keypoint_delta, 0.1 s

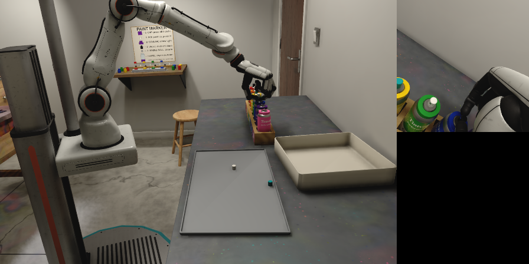R 249 382 1331, 9 100 -1, 99 -9 -14, 4, tips 24 48 154, 25 82 157, 9 64 89, -14 60 80, -31 59 72. Base. Camera 517, -2 36 93, 100 6 0

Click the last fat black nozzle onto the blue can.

R499489500496500500504499499t501498500i500503500m500499505r500498503l500499502 B500500500
